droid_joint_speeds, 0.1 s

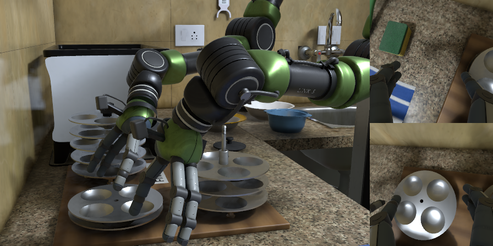R joints -25 32 53 49 -51 74, 697 136 929, 52 20 -83, 19 -98 -11, 123, tips 0 -71 145, 12 69 146, -12 69 146. L joints 16 16 82 35 -79 76, 651 332 925, 39 21 -90, 23 -97 -13, 120, tips 0 69 145, 12 -68 147, -12 -68 147. Torso joints 735. Camera 769 871 1188, -28 -93 -22, -96 29 0

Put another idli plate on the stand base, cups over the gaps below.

[0.00, 0.06, -0.25, 0.13, 0.13, -0.19, 0.03, 0.000, 0.000, 0.000, 0.000, 0.000, 0.000, 0.000, 0.000, 0.000, -0.01, -0.01, -0.12, 0.02, 0.11, -0.07, 0.04, 0.000, 0.000, 0.000, 0.000, 0.000, 0.000, 0.000, 0.000, 0.000, 0.000]
